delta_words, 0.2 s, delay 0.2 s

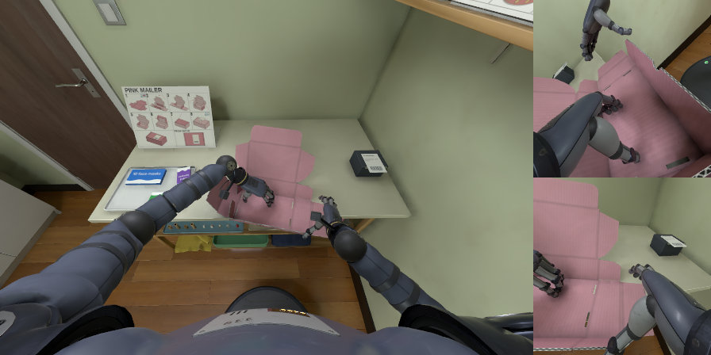R 165 602 288, -40 87 28, 50 -5 87, 96, tips 15 -36 107, 21 129 108, 4 129 109, -12 130 105, -31 125 84. L -39 653 379, 0 100 0, -99 0 16, 88, tips 15 5 124, 21 -98 126, 5 -98 125, -12 -99 121, -28 -98 106. Base. Head 0 52. Camera 1450, 0 79 62, 100 0 0

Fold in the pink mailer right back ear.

R right 3 down 22 away 30 tipaway 2 ccw 1 tipleft 2t500499499i500500499m500501499r500501499l500500500 L left 1 down 10 near 1 tipaway 0 open 8t500504500i500496500m499494501r500497500l500497498 B500500500 E500500
